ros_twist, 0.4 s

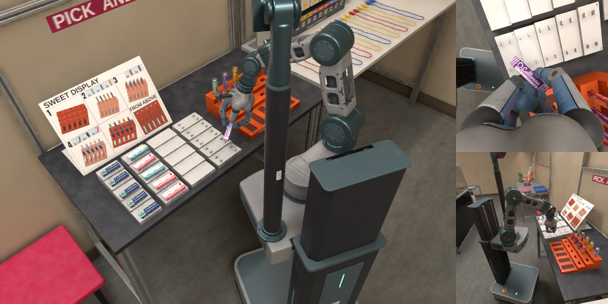R 398 134 956, 6 33 -94, 81 -57 -15, 0, tips 0 23 127, 21 0 163, 0 -18 94, -15 0 157. Base. Camera -615 425 1875, 68 -18 -71, -31 -95 -6

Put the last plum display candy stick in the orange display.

twist: {linear: {x: 0.146, y: -0.157, z: 0.032}, angular: {x: -0.07, y: -0.53, z: 0.44}}
gripper: {position: 0.000}
thumb: {thumb_x: 0.000, thumb_y: 0.000, thumb_z: 0.000}
index: {index_x: 0.000, index_y: 0.000, index_z: 0.000}
middle: {middle_x: 0.000, middle_y: 0.000, middle_z: 0.000}
ring: {ring_x: 0.000, ring_y: 0.000, ring_z: 0.000}
cmd_vel: {linear: {x: 0.000, y: 0.000}, angular: {z: 0.000}}
